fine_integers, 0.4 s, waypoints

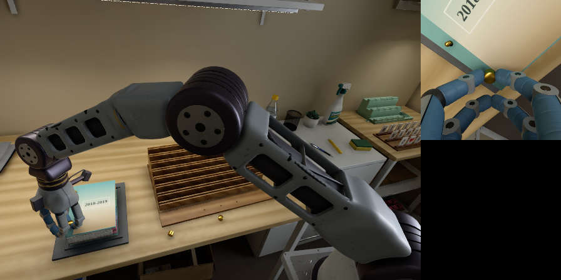R 955 -256 873, 6 10 -99, -78 62 1, 10, tips 18 -14 146, 18 12 146, -18 5 146, -18 -5 146. Base. Camera 693 164 1458, -19 -79 -58, -98 16 10
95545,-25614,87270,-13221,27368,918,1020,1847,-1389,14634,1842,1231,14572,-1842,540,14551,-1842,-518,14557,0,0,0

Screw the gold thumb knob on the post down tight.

96212,-26923,87306,-950,30277,110,21,1841,-89,14045,1842,-648,13777,-1842,-1171,13623,-1842,1189,13629,-22,-2,0
